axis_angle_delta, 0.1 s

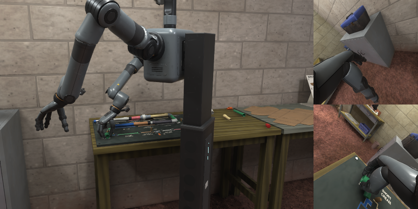R 390 93 32, -1 0 -100, 56 83 -1, 19, tips 17 28 123, 25 63 124, 6 63 124, -13 41 63. L 386 452 181, 0 1 -100, -99 -13 0, 96, tips 17 13 122, 29 -106 123, 6 -107 125, -18 -107 121. Base. Camera -510 1228 543, 45 -87 -23, -89 -46 0

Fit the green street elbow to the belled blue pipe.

right position: 0.1 -0.1 0.2; gripper: 0.4; thumb: 0.4 3.0 -1.2; index: -0.1 -1.6 -0.5; middle: 0.0 -1.4 -0.6; ring: 0.0 0.0 -0.3
left position: 0.0 0.0 0.0
base: 0.0 0.0 0.0
